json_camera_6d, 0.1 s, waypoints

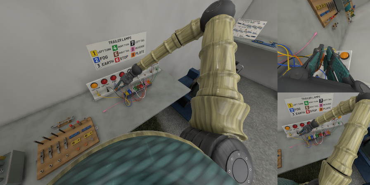R -180 -35 775, -73 61 31, -68 -72 -16, 11. Base. Head -26 49. Camera 745, 0 -66 -76
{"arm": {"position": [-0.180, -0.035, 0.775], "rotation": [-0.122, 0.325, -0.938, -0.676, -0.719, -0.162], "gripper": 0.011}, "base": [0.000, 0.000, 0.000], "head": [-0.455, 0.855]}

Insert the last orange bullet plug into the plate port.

{"arm": {"position": [-0.138, -0.086, 0.816], "rotation": [-0.071, 0.609, -0.790, -0.790, -0.518, -0.329], "gripper": 0.000}, "base": [0.000, 0.000, 0.001], "head": [-0.452, 0.855]}
